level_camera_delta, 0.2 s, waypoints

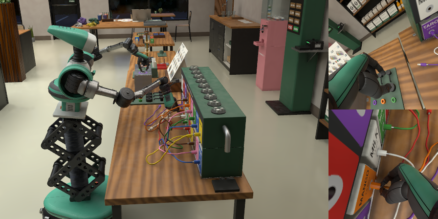R 84 812 2122, 52 75 41, -7 52 -85, 0, tips 12 44 121, 15 62 126, 7 45 63, -10 43 56, -22 42 51. L -158 608 2423, 1 100 1, -95 1 -31, 13, tips 15 -27 124, 15 -67 126, 7 -44 74, -10 -40 66, -21 -39 59. Base. Camera 875, -1 36 93, 100 2 0

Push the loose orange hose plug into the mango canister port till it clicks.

R508496500500499498500t505514494i505471488m500499501r500499500l501500500 L504502500500500501499t500500500i500500499m500500500r500500499l500500499 B500500500
